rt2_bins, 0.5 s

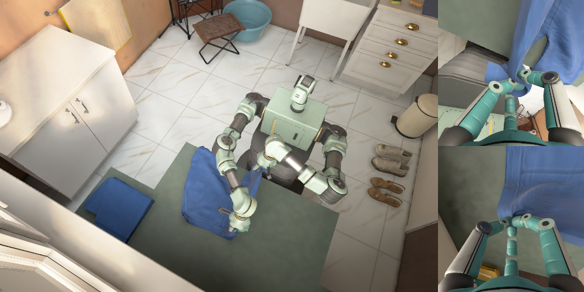R 642 -14 923, 19 0 -98, -90 41 -17, 2, tips 0 -4 146, 9 5 140, -9 8 148. L 329 -32 968, 0 -10 -99, 84 -54 5, 17, tips 0 16 144, -17 9 134, -11 -9 141. Base. Camera 929 46 2183, -44 -23 -87, -47 88 0

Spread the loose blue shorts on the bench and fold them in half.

0 128 125 130 127 127 128 202 128 128 128 128 128 128 128 128 128 128 124 129 126 127 128 223 128 128 128 128 128 128 128 128 128 128 128 128
